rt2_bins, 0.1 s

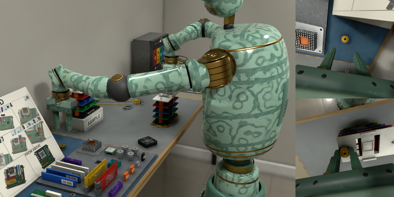R 368 -196 143, -1 0 -100, -2 100 0, 24. L 653 277 85, 1 0 -100, 100 -2 1, 46. Base. Camera -159 1404 698, 35 -87 -34, -93 -38 1

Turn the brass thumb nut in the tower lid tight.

0 128 128 128 128 128 171 176 128 128 128 128 128 128 147 128 128 128
